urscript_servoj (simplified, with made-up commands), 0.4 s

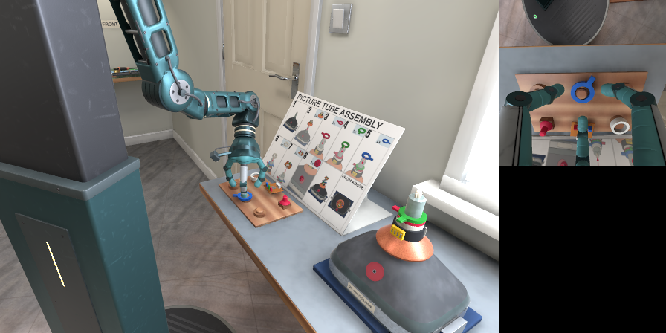R joints 21 7 72 -26 -109 -42, 318 -139 54, 0 0 -100, 95 33 0, 66, tips 0 -41 152, 36 21 152, -36 21 152. Torso joints 811. Base. Camera -409 -443 523, 83 33 -45, 37 -93 0
servoj([0.3635, 0.1221, 1.2508, -0.4509, -1.9100, -0.7300])
rq_move(141)
set_thumb([0.000, -0.041, 0.152])
set_index([0.036, 0.021, 0.152])
set_middle([-0.036, 0.021, 0.152])
set_torso([0.811])
set_base([0.000, 0.000, 0.0000])

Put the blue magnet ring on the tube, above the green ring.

servoj([0.3645, 0.1501, 1.1309, -0.4347, -1.8307, -0.6817])
rq_move(165)
set_thumb([0.000, -0.035, 0.152])
set_index([0.029, 0.017, 0.152])
set_middle([-0.029, 0.017, 0.152])
set_base([0.000, 0.000, -0.0001])
